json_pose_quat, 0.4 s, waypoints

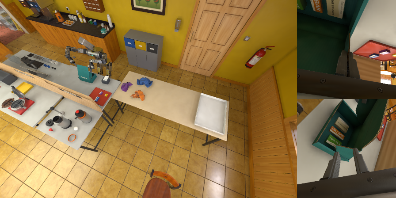R 421 -179 246, 25 66 -70, 53 51 67, 30. L 438 104 184, 71 1 -70, -3 100 -1, 2. Base. Camera 1524 1634 1733, -48 -17 -86, -31 95 -1
{"right": {"position": [0.421, -0.179, 0.246], "rotation": [0.008, 0.308, 0.870, 0.385], "gripper": 0.030}, "left": {"position": [0.438, 0.104, 0.184], "rotation": [0.387, -0.015, 0.922, 0.001], "gripper": 0.002}, "base": [0.000, 0.000, 0.000]}

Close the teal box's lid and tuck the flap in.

{"right": {"position": [0.426, -0.174, 0.274], "rotation": [-0.133, 0.391, 0.770, 0.486]}, "left": {"position": [0.438, 0.104, 0.183], "rotation": [0.388, -0.015, 0.922, 0.000], "gripper": 0.000}}
